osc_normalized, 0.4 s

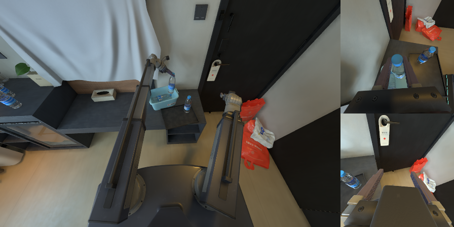R 592 -448 399, 74 -38 -56, -39 -92 10, 80. L 908 -71 361, 21 -66 -72, -95 -31 0, 30. Camera 34 -4 984, 58 -3 -81, -5 -100 0

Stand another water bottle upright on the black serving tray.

[-0.005, -0.003, 0.005, -0.003, -0.004, -0.001, -1.00, 0.000, -0.001, 0.016, -0.008, -0.002, -0.001, 0.99]
